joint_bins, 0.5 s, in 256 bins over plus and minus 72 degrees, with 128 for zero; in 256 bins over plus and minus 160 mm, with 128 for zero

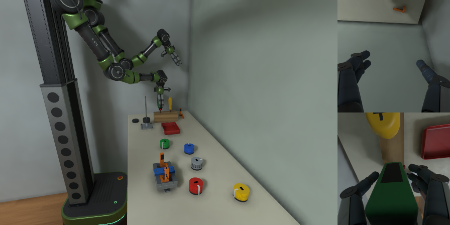R joints -31 24 62 38 -69 109, 528 127 147, 0 1 -100, 6 -100 -1, 64, tips 0 -41 145, 12 40 147, -12 40 147. L joints -7 27 106 -40 -103 -91, 680 213 450, 53 -9 -85, 2 100 -9, 102, tips 0 60 146, 12 -59 147, -12 -59 147. Torso joints 816. Base. Camera 424 -1169 538, 12 93 -34, 99 -13 0

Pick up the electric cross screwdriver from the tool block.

128 128 128 128 128 128 91 128 134 128 128 122 128 128 122 128 128 128 128 128 128 128 207 128 128 128 128 128 128 128 128 128 128 128 128 128
